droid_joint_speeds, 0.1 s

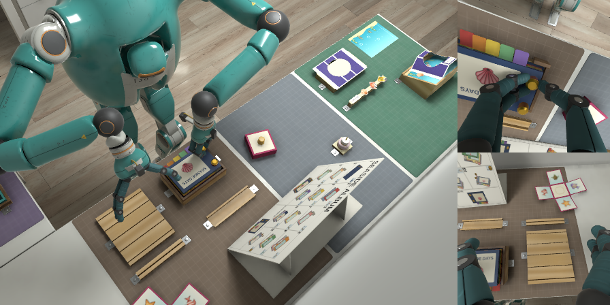R joints 52 68 -32 131 48 -90 153, 489 -253 994, 63 -3 -77, -1 -100 3, 126, tips 0 -93 133, 12 92 135, -12 91 135. L joints 97 33 -88 100 -91 75 -168, 402 -2 877, -1 0 -100, -26 97 0, 10, tips 0 14 144, 12 -14 146, -12 -12 145. Torso joints 474. Base. Camera 914 -427 2016, -34 36 -87, 65 76 6

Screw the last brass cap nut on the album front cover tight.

[0.00, 0.00, 0.00, 0.00, 0.00, 0.00, 0.00, 0.00, 0.000, 0.000, 0.000, 0.000, 0.000, 0.000, 0.000, 0.000, 0.000, 0.00, 0.00, 0.00, 0.00, 0.00, 0.00, 0.00, 0.93, 0.000, 0.041, 0.010, 0.000, -0.041, 0.011, 0.000, -0.030, 0.010, 0.000, 0.000, 0.000, 0.00]
